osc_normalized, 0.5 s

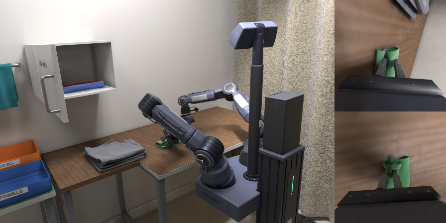R 560 -111 25, -19 1 -98, -98 5 19, 14. L 539 111 29, 77 -1 -64, 64 -1 77, 22. Base. Camera -684 951 665, 78 -56 -28, -59 -80 -6

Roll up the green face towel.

[0.000, 0.000, 0.000, 0.000, 0.000, 0.000, 0.79, 0.019, 0.001, 0.023, -0.010, 0.007, -0.001, 0.58, 0.000, 0.000, 0.000]
